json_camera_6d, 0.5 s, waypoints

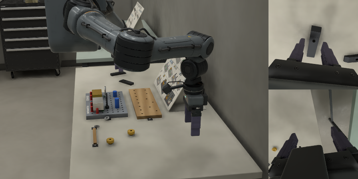R 198 123 1339, 2 93 35, 7 35 -93, 94. L -97 -134 2485, 2 94 35, 46 31 -83, 46. Base. Camera 793, -2 -93 -35
{"right": {"position": [0.198, 0.123, 1.339], "rotation": [0.997, -0.042, 0.057, 0.068, 0.353, -0.933], "gripper": 0.094}, "left": {"position": [-0.097, -0.134, 2.485], "rotation": [0.886, -0.178, 0.428, 0.463, 0.305, -0.832], "gripper": 0.046}, "base": [0.000, 0.000, 0.000]}

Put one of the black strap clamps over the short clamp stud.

{"right": {"position": [0.197, 0.122, 1.339], "rotation": [0.997, -0.042, 0.057, 0.068, 0.353, -0.933], "gripper": 0.094}, "left": {"position": [-0.096, -0.111, 2.492], "rotation": [0.887, -0.177, 0.427, 0.462, 0.306, -0.832], "gripper": 0.046}, "base": [0.000, 0.000, 0.000]}
